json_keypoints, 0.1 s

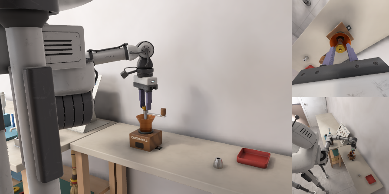R 660 177 172, 0 0 -100, 21 98 0, 37. Base. Camera -24 -544 425, 67 71 -21, 72 -69 -1
{"arm": {"points": [659.7, 176.8, 292.1, 654.1, 148.9, 172.0, 666.3, 204.9, 172.1]}, "base": [0.0, 0.0, 0.000]}

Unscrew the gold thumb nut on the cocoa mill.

{"arm": {"points": [660.5, 176.3, 291.9, 641.2, 155.5, 171.9, 679.0, 198.6, 172.0]}, "base": [-0.1, 0.1, 0.000]}
